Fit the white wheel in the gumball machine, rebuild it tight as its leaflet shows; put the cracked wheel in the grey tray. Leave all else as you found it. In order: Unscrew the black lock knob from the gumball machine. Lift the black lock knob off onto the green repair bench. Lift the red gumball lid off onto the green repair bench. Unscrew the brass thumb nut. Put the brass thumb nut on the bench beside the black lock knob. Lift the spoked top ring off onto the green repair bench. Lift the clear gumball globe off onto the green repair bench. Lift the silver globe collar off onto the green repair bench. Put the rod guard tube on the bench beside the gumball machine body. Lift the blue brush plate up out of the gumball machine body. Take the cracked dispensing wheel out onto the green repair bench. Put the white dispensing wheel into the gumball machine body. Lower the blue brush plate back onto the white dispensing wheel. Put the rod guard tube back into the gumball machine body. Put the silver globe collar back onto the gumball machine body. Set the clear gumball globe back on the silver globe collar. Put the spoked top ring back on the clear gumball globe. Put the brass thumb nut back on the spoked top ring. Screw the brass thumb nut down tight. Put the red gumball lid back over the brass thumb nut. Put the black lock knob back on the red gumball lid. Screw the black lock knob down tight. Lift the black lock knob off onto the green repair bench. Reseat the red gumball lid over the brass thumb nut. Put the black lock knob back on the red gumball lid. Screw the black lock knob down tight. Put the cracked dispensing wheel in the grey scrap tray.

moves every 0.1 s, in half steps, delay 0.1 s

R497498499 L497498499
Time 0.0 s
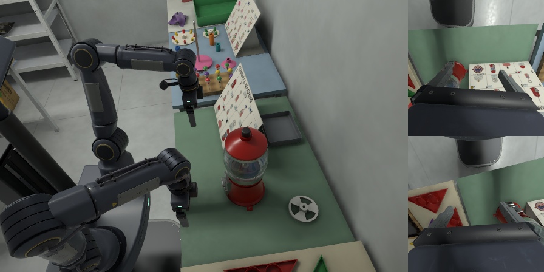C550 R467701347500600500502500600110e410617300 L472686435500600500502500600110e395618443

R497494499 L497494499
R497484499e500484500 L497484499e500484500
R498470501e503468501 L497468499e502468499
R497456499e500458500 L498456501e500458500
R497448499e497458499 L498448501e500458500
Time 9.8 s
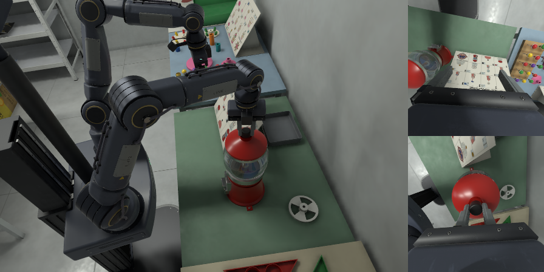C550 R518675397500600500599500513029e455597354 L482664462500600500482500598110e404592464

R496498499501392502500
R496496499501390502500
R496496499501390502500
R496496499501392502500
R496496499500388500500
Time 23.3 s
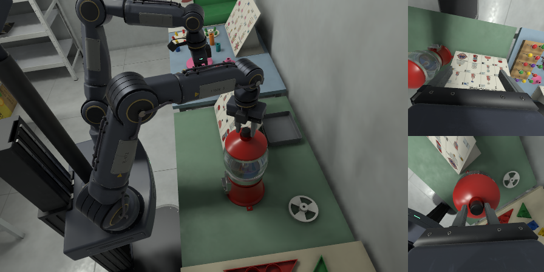C550 R517674397500600500590500456039e452597359 L482664462500600500482500598110e404592464

R499500498500412500500
R496498501500392500500
R496498499501388502500
R496498499501388502500
R496498499501386502500
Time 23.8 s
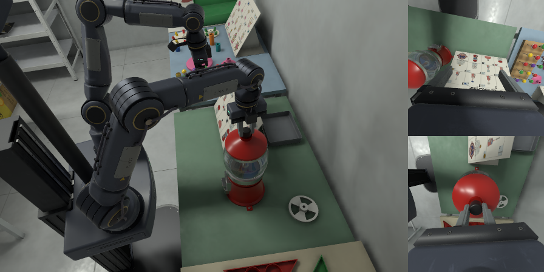C550 R518675397500600500588500547028e455597353 L482664462500600500482500598110e404592464

R496498499501390502500
R496498499501390502500
R496496499501388502500
R496496499501390502500
R496496499501390502500
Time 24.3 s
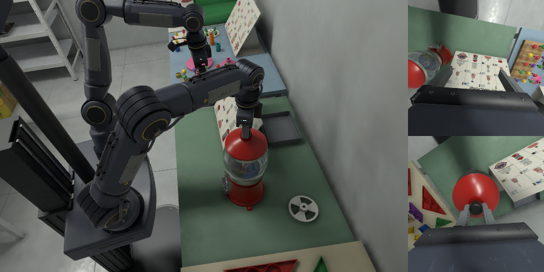C550 R518674397500600500504500600028e459599347 L482664462500600500482500598110e404592464

R495496497500388500500
R495496497500390500500
R495496497500390500500
R495496497500388500500
R495496497500388500500
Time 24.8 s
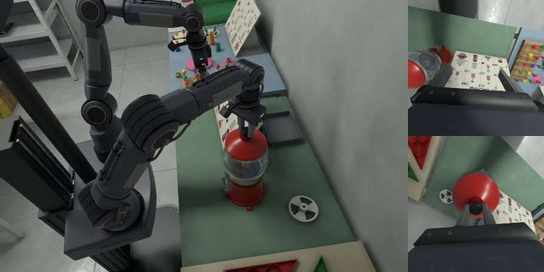C550 R518674397500600500416500555028e463601343 L482664462500600500482500598110e404592464

R495496497500386500500
R495494497500388500500
R497494497500390500500
R497494497500388500500
R497494497500388500500
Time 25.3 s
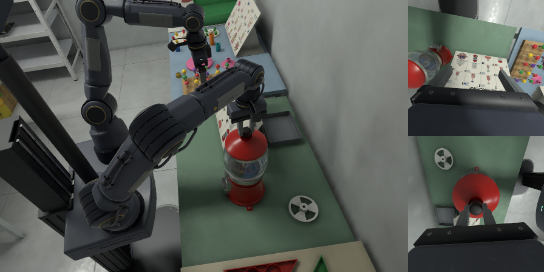C550 R518674397500600500411500454028e467604338 L482664462500600500482500598110e404592464

R497494497500390500500
R497494497500390500500
R497494497500386500500
R497494499500386500500e520520485
R497492499500388500500
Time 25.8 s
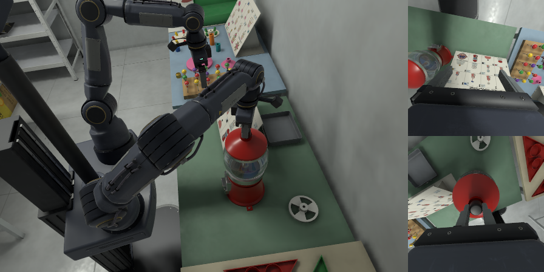C550 R518674397500600500496500400028e471607335 L482664462500600500482500598110e404592464

R497492499500390500500
R497492499502396499500
R497492499502432499500
hold
hold
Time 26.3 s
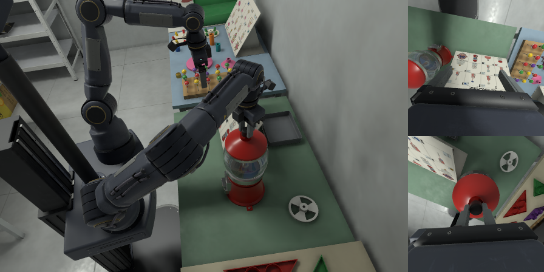C550 R518674397500600500561500421028e474610332 L482664462500600500482500598110e404592464

hold
R497498499500500500500
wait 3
R497496499500500500512
R497494499500510500500
R497494499500548500500
R497494499500588500500
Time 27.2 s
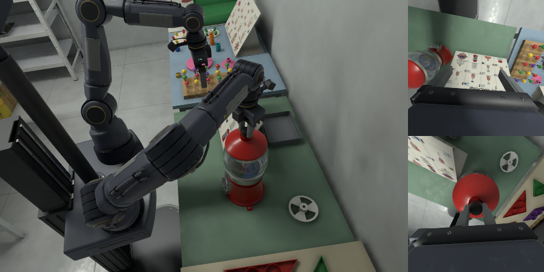C550 R518674397500600500556500417028e473610333 L482664462500600500482500598110e404592464

R497494499500608500500
R498500501500612500500
R500500500500612500500
R499500498500612500500
R497500499500612500500
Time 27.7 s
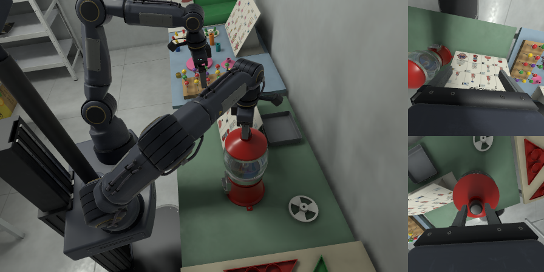C550 R518674397500600500460500408040e469605336 L482664462500600500482500598110e404592464

R497500499500612500500
R497498499500612500500
R497498499500612500500
R497500499498610501500
R497500499498612501500
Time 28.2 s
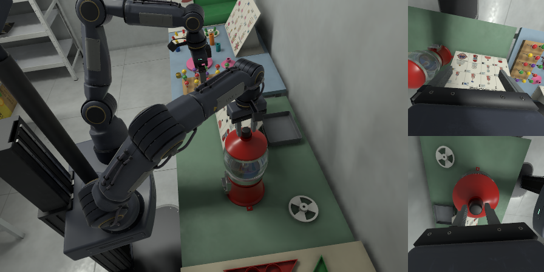C550 R518674397500600500401500490040e465602341 L482664462500600500482499598110e404592464

R497498499500610500500
R497498499500610500500
R497500499500610500500
R497500499500610500500
R499498498500610500500
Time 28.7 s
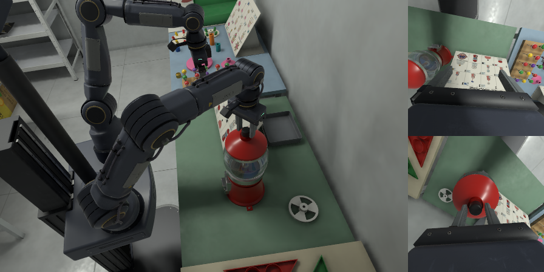C550 R518674397500600500441500581040e461600345 L482664462500600500482500598110e404592464

R499498498500610500500
R497500499500612500500
R497500499500612500500
R497500499500612500500
R497498499500612500500e490498516
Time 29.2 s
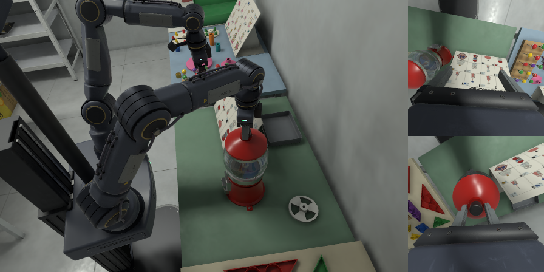C550 R518674397500600500541500591040e457598351 L482664462500600500482500598110e404592464

R497500499500610500500
R497500499500610500500
R497500499498610501500
R499498498500612500500
R499498498499610498500
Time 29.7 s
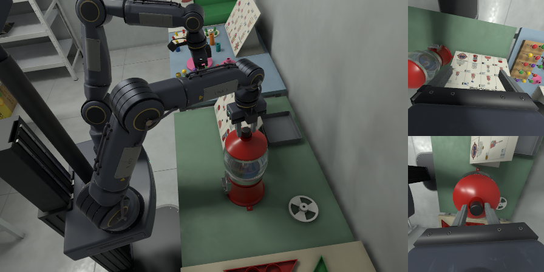C550 R517675397499600500599501512040e454597356 L482664462500600500482500598110e404592464

R497500497500604500478
R497500499500564500500
R499498498500514500500
R497498499500456500500
R497498499500412500500
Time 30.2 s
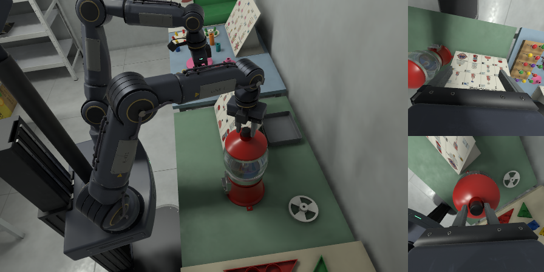C550 R518675397500600500589500455032e452597359 L482664462500600500482500598110e404592464

R497498499500390500500
R497498499500386500500
R496498499500390500500
R496498499502386499500
R496496499500386500500
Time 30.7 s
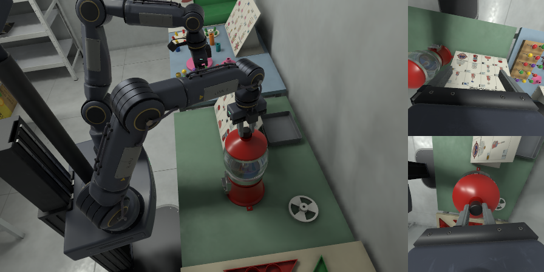C550 R518675397500600500589500545029e455597353 L482664462500600500482500598110e404592464

R496496499500388500500
R496496499500386500500
R496496499501386502500
R496496499501388502500
R496496499500388500500
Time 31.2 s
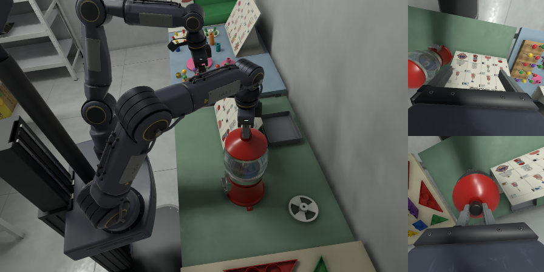C550 R518675397500600500494500600029e460599347 L482664462500600500482500598110e404592464

R496496499500388500500
R496496499501386502500
R496496499501388502500
R496494499500390500500
R496494499500390500500
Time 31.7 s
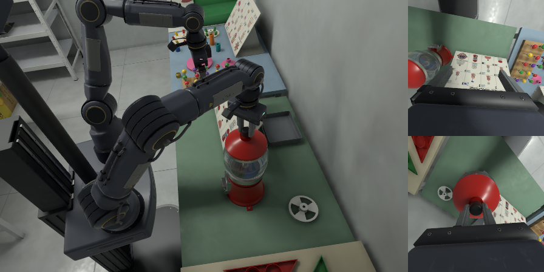C550 R518674397500600500410500544029e463601342 L482664462500600500482500598110e404592464

R496494499501390502500
R496494499501390502500
R496494499500388500500
R497494499500386500500
R497494499501388502500
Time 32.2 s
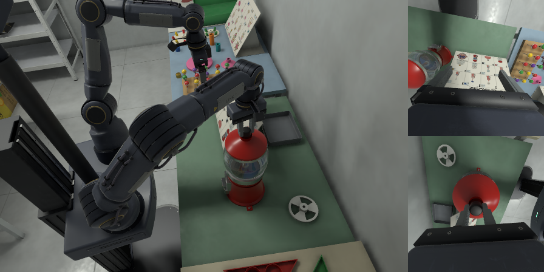C550 R518674397500600500417500445029e467604338 L482664462500600500482500598110e404592464

R497494499500390500500
R497492499500388500500e520518485
R497492499500388500500e522520484
R497492499500390500500
R497492499500388500500
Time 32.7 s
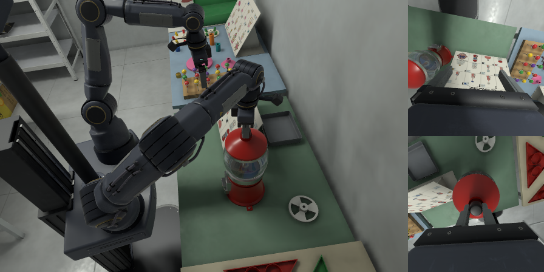C550 R518674397500600500505500400029e472608334 L482664462500600500482500598110e404592464

R497492499500396500500
R497492499500436500500
hold
hold
R497492499500500500500
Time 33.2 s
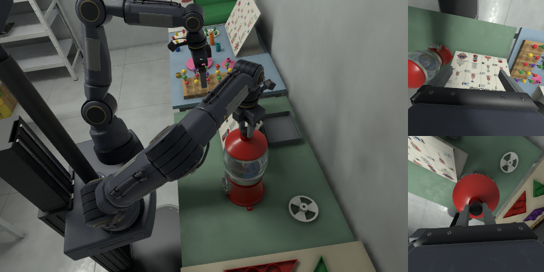C550 R518674397500600500561500421029e474610332 L482664462500600500482500598110e404592464

R497498499
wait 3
R497496499500500500511
R497492499500508500500
R497492499500542500500
R497492499500578500500
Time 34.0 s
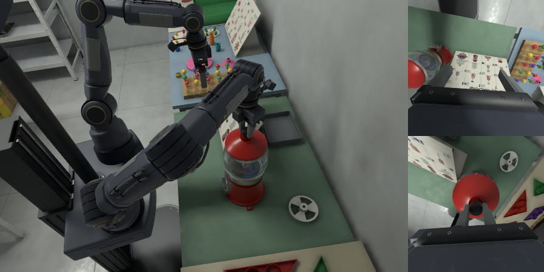C550 R518674397500600500550500413033e473610333 L482664462500600500482500598110e404592464

R496494499500592500500
R497502499500596500500
R499502498500596500500
R497500499500594500500
R497498499500596500500
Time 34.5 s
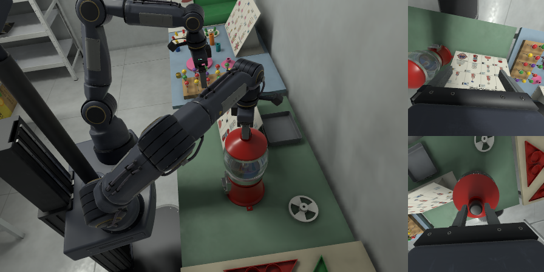C550 R518674397500600500465500407040e469606336 L482664462500600500482500598110e404592464

R497498499500594500500
R497500499500596500500
R497500499500596500500
R497498499500596500500
R499498498500598500500
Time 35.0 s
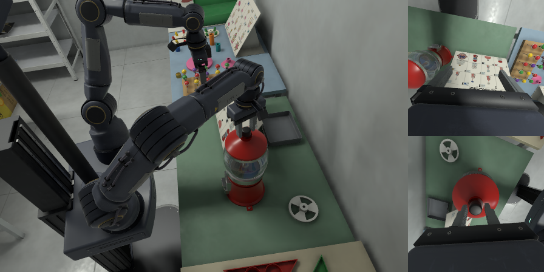C550 R518674397500600500405500469040e466603339 L482664462500600500482500598110e404592464

R497500499500596500500
R497500499500588500479
R497500499500556500500
R497498499500512500500
R497498499500462500500
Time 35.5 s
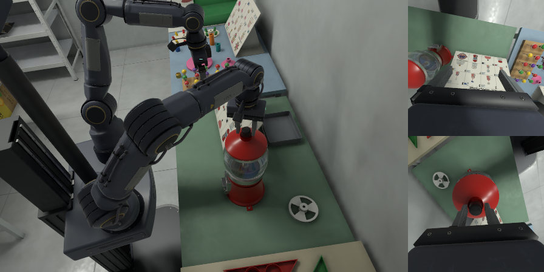C550 R517674397500600500404500527040e464601342 L482664462500600500482500598110e404592464

R499496498500424500500
R496496499500406500500
R496496499500402500500
R496496499500404500500
R496494499500404500500
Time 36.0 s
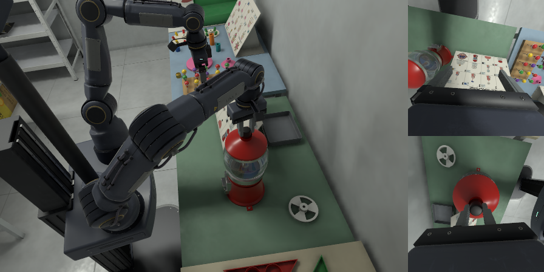C550 R518674397500600500414500449029e466603338 L482664462500600500482500598110e404592464

R496494499500404500500
R496492499500402500500
R496492499500402500500e521518487
R496492499500402500500
R496490499500404500500
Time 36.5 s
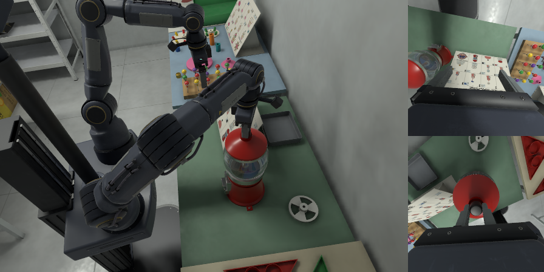C550 R518674397500600500486500401029e470607335 L482664462500600500482500598110e404592464

R496490499500402500500
R496490499500404500500
R497496499501410502500
R497498497501446502500
R497500497500480500500
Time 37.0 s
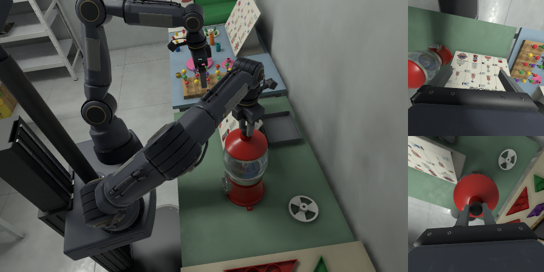C550 R518673397500600501560501420029e473610332 L482664462500600500482500598110e404592464

hold
hold
R496482499 L503498491500500500460
R497464497 L506498481500500500460
R501452489500508500500 L513498468500502500460
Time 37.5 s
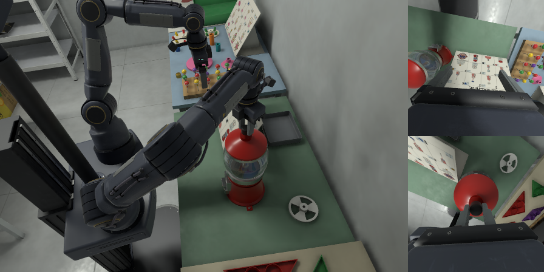C550 R518669397500600500562500421029e473609332 L483664460500600500482500598102e405592464

R508454479500518500500 L520498460499502498460
R517470461500534500500 L526500450499502498469
R526488443500548500500 L529500442500502500500
R531504429500562500500 L531498439500502500500
R532514424500572500500 L532498437500504500500
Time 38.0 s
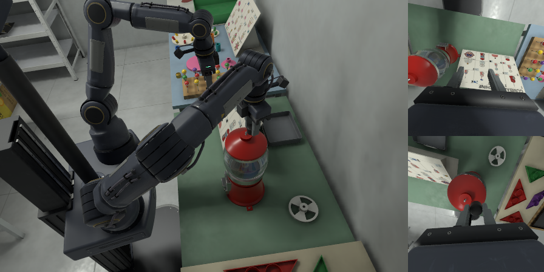C550 R523663385500600500529500404029e469606328 L490664446500600500484500599056e414593461

R528528432498572501500 L532498437
R526540439498574501500 L532498437500502500500
R522556446500576500500 L533500439500502500500
R519564454499574498500 L531500439
R515576461499574498500 L532498437499502498500
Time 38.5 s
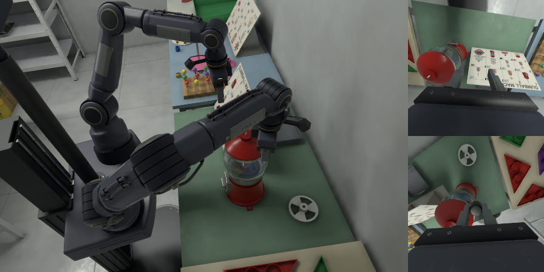C550 R531676369500600500460500408029e468607323 L500664430500600501486499599056e425597454

R510584472500574500500 L531498439499504498500
R509592476500576500500 L531500439
R510592478500574500500 L531500441500502500500
R507592477500574500500 L531498439498502501500
R507594477499576498500 L532498437497504499500
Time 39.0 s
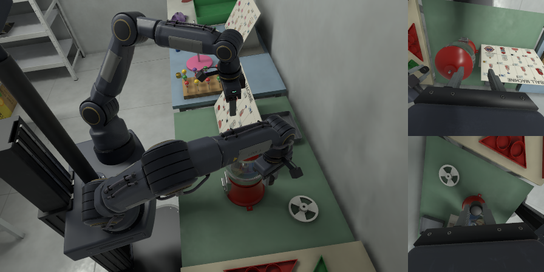C550 R534701362499600500411499455029e473611323 L509664413500600500488500599056e436602443

R508594479499576498500 L529498442
R510592478500574500500 L527500447500502500500
R510594478500574500500 L523502455500502500500
R509594476499574498500 L518506465
R508592479499574498500 L511512477
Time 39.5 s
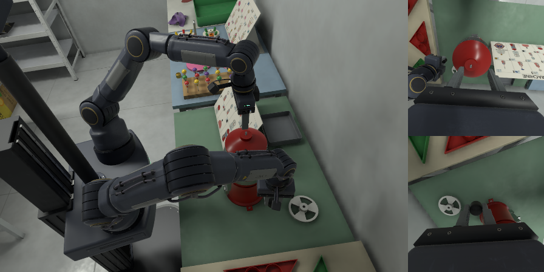C550 R537727356500600500403500524029e481621327 L516664399500600500491500600056e445609433

R508594479500576500500 L506520485
R508592480500570500500 L502518493
R506590481499560498500e533562510 L499514498
R503578489499540498500e528556508 L496506501
R500562494500522500500
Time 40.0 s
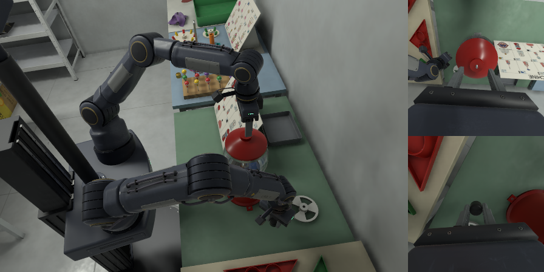C550 R539753350500600500432500574029e490635331 L518669397500600500491500600056e447610431

R500540500
R498522501
R498508501499500498500
hold
hold
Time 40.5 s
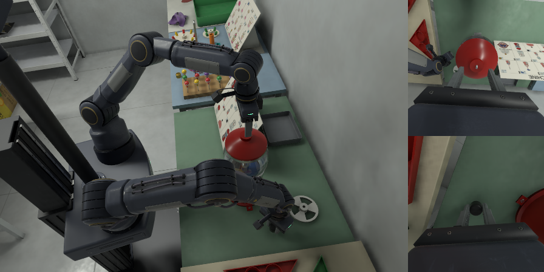C550 R540759350500600500435500576029e492640332 L518668397500600500491500600056e446610431

hold
hold
hold
R497496503 L497500503
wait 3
R498506501 L499516503
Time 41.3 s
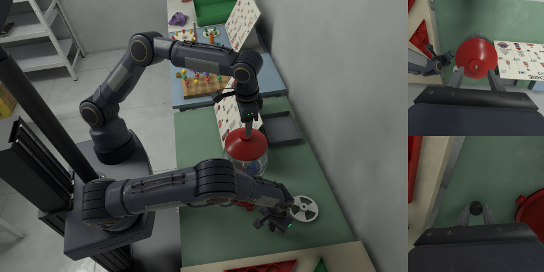C550 R539759351500600500435500576029e492640332 L518669397500600500491500600056e446610432

R498514501 L499532504
R498520501 L499538504
R498520501 L497534503
R498516501 L496528501
R498512501 L496520501
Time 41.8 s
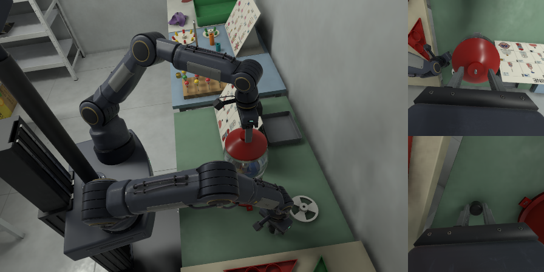C550 R539764351500600500435500576029e493644333 L518678397500600500491500600056e448611433

R498506501 L496510501
hold
hold
R498502501500500500518 L499498503500500500460
L499498503500500500460
L498498501500500500460
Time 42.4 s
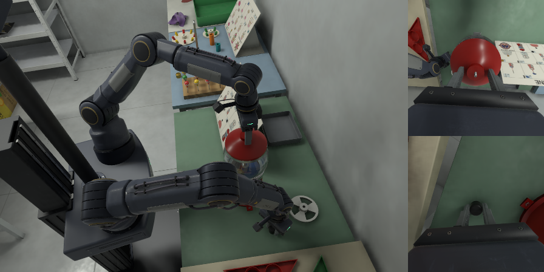C550 R540764351500600500435500576029e494644333 L518679398500600500491500600056e448611433

hold
L498498501500500500460
hold
L496498501
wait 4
R496480501 L496480501
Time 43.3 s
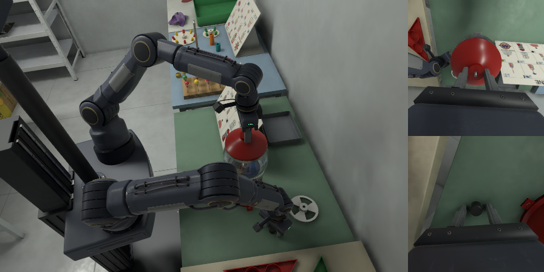C550 R540765351500600500435500576047e494645333 L518679398500600500491500600037e448612433

R496458501 L496460501
R499430503500506500500 L494434502
R495410504500514500500 L493418504499502498500
R493400511500534500500 L480416511499504498500
R489400518500556500500 L464428518500508500500
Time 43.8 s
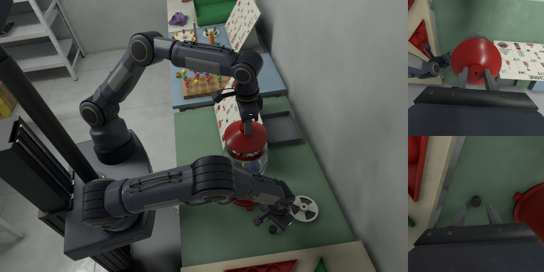C550 R539749351500600500442500581047e488630332 L517665398500600500492500600037e445608432

R489406523500570500500 L442446529502512499500
R489410523500574500500 L426462539502516499500e442456553
R489410523500578500500 L412472546500520500500
R487414523501576502500 L408480547499522503500
R487412523501578502500 L404482548501522502500
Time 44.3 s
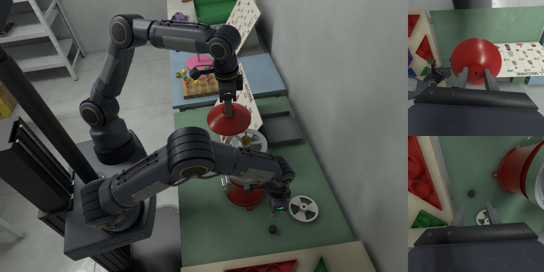C550 R537727356501600500497500600047e479617338 L502654406501600500504500600037e432599442

R489414523500576500500 L406488546500522500500
R489414523500576500500 L409504545500524500500
R489412523500578500500 L417520542501528502500
R489412523500578500500 L433542534501528502500
R489412523500578500500 L451564524500528500500
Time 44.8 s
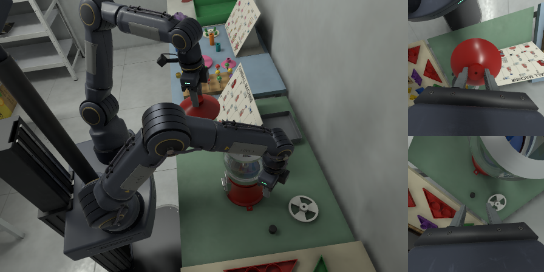C550 R534701363500600500570500572047e466603345 L476655419500600500529500596037e406590457

R488414521500578500500 L471582514500526500500
R488414521501578502500 L487594504500524500500
R489412523501578502500 L497602499500524500500
R489414523500576500500 L505602496500522500500
R485422530500576500500 L507600496500520500500
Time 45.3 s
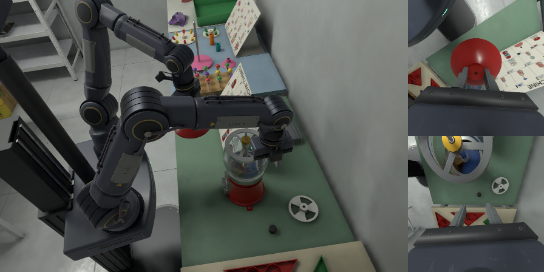C550 R531677369500600500600500507047e457598350 L472680421500600500551500586037e411592459

R479430538500578500500 L509602495500520500500
R473446551498574501500 L509600495500520500500
R469462565498572501500 L509602495500522500500
R462486578500564500500 L509600495501522497500
R460508583500552500500 L507600496501520497500
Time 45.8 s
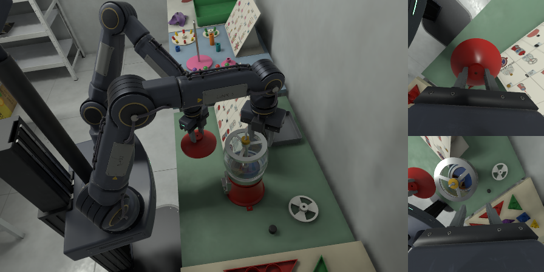C550 R525663383500600500581500441047e450596360 L474708420499600500567500574037e429600456

R464524571500536500500 L509598495499520498500
R473532553500522500500 L509600495500520500500
R482534529500512500500 L509602495500518500500
R493528511 L509596495500516500500
R496518501 L505582496500512500500
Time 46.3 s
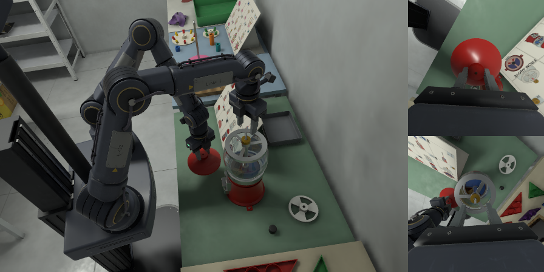C550 R518670397500600499564500423047e447597367 L477736419500600500579500561037e448615451

L501562497501506497500
L497542499
L497522499
L498508501
R498498501500502500500
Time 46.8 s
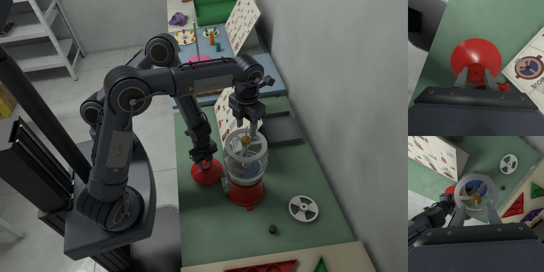C550 R518672398500600500564500423047e447597367 L478750418501600500582499558037e454621446

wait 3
L499498498
hold
R497500497
hold
hold
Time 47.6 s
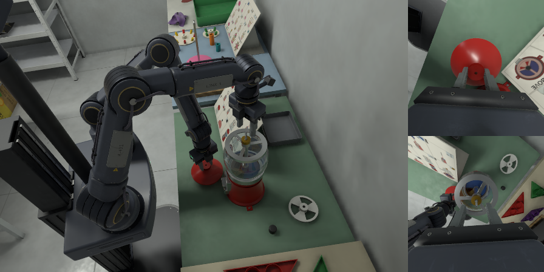C550 R518672398500600500563500423047e447597367 L478750418500600500582499558037e454621446

hold
R497506499500486500500 L498506501
R497512499500474500500 L498516501
R497516499500468500500 L497520499
R497516499502464499500 L499518498
